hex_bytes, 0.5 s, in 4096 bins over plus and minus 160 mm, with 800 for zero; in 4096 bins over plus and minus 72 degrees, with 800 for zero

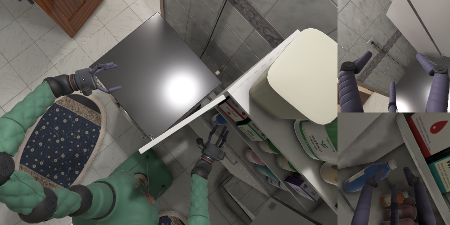R 257 1013 28, 49 8 87, 4 -100 7, 54. L -198 780 239, 96 7 26, 23 29 -93, 102. Camera 2086, 0 99 11, 100 0 0

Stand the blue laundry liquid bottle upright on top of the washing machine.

803841A7A800800800799800800802800800800000
